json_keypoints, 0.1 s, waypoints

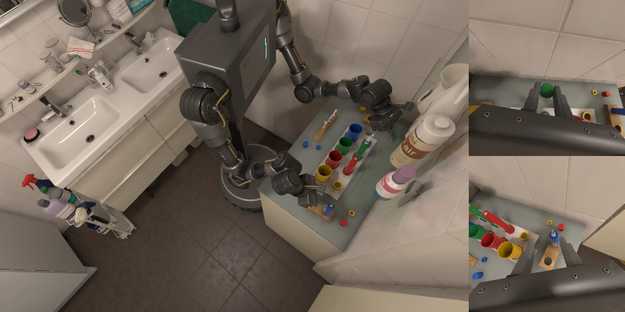R 510 -257 194, 61 28 -74, 41 -91 -1, 48. L 668 73 224, 61 -23 -75, -35 -94 0, 25. Base. Camera 470 -590 1093, -34 34 -88, 87 47 -16
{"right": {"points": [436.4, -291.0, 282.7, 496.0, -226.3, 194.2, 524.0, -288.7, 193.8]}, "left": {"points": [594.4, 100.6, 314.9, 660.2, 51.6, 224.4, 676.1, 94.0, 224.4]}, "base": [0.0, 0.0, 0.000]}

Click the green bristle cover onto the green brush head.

{"right": {"points": [458.9, -306.2, 254.7, 511.9, -236.3, 166.0, 546.1, -295.5, 166.2]}, "left": {"points": [549.9, 87.5, 339.6, 621.7, 50.3, 249.2, 630.7, 84.3, 249.2]}, "base": [-0.2, 0.0, 0.000]}
